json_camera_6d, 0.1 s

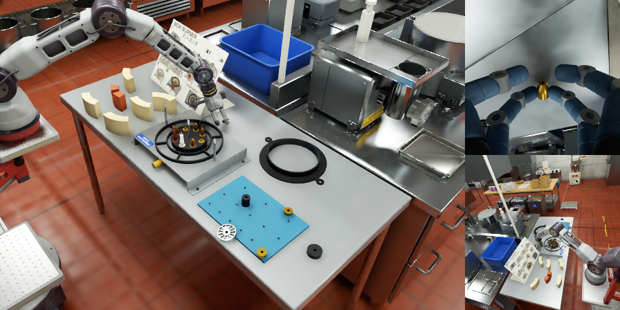R -45 -142 1697, 28 68 68, -23 -64 73, 26, tips 18 -21 131, 18 20 130, -18 14 147, -18 -13 147. Base. Camera 1012, 3 -76 -65
{"arm": {"position": [-0.045, -0.142, 1.697], "rotation": [-0.933, 0.360, 0.023, -0.229, -0.640, 0.733], "gripper": 0.026, "thumb": [0.018, -0.021, 0.131], "index": [0.018, 0.020, 0.130], "middle": [-0.018, 0.014, 0.147], "ring": [-0.018, -0.013, 0.147]}, "base": [0.000, 0.000, 0.000]}

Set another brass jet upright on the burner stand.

{"arm": {"position": [-0.049, -0.169, 1.670], "rotation": [-0.921, 0.388, -0.025, -0.269, -0.590, 0.762], "gripper": 0.027, "thumb": [0.018, -0.022, 0.131], "index": [0.018, 0.021, 0.130], "middle": [-0.018, 0.009, 0.145], "ring": [-0.018, -0.008, 0.145]}, "base": [0.000, 0.000, 0.000]}
